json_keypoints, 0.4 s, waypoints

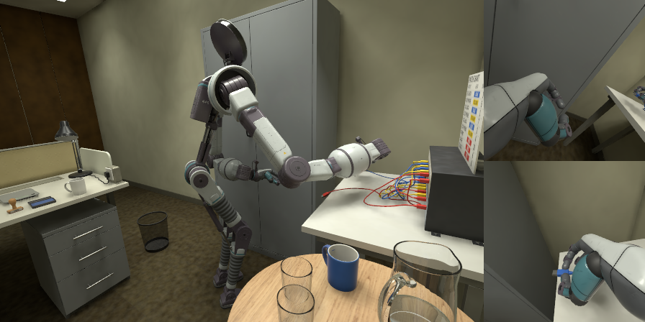R 695 -315 844, -24 66 -72, 94 34 0, 0, tips 24 45 133, 31 73 136, 9 55 79. L 346 -118 756, 68 -54 -49, -61 -79 1, 5, tips 24 -40 133, 26 -77 135, 8 -54 93. Base. Camera -305 -1346 1251, 30 92 -24, 94 -33 -7
{"right": {"points": [723.3, -393.4, 930.1, 685.6, -318.0, 844.1, 704.5, -311.2, 844.0], "thumb": [24.5, 44.7, 133.1], "index": [30.8, 72.9, 135.6], "middle": [8.5, 55.1, 78.9]}, "left": {"points": [263.5, -53.8, 815.1, 337.9, -128.3, 756.0, 353.3, -108.5, 755.8], "thumb": [24.1, -40.1, 133.2], "index": [26.4, -77.0, 135.0], "middle": [8.4, -54.1, 92.6]}, "base": [0.0, 0.0, 0.000]}

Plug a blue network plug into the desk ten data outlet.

{"right": {"points": [720.2, -422.5, 989.7, 715.7, -338.5, 903.6, 735.6, -339.8, 903.6], "thumb": [26.9, 63.5, 123.0], "index": [30.9, 55.4, 124.9], "middle": [8.5, 55.2, 78.6]}, "left": {"points": [263.2, -53.7, 814.9, 337.6, -128.1, 755.8, 353.0, -108.3, 755.6], "thumb": [23.6, -40.2, 133.3], "index": [25.6, -77.0, 135.8], "middle": [8.4, -54.4, 92.1]}, "base": [0.1, 0.0, 0.000]}
